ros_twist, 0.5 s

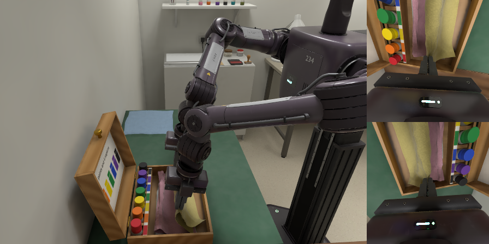R 569 34 104, 18 -3 -98, 97 -16 18, 2. L 596 213 104, 19 -3 -98, -97 16 -19, 2. Base. Camera 697 724 681, -18 -85 -50, -98 21 1

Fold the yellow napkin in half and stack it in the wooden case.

right_twist: {linear: {x: 0.061, y: -0.009, z: -0.058}, angular: {x: -0.03, y: -0.13, z: 0.00}}
right_gripper: {position: 0.000}
left_twist: {linear: {x: 0.062, y: -0.010, z: -0.058}, angular: {x: -0.02, y: -0.12, z: 0.00}}
left_gripper: {position: 0.000}
cmd_vel: {linear: {x: 0.000, y: 0.000}, angular: {z: 0.000}}
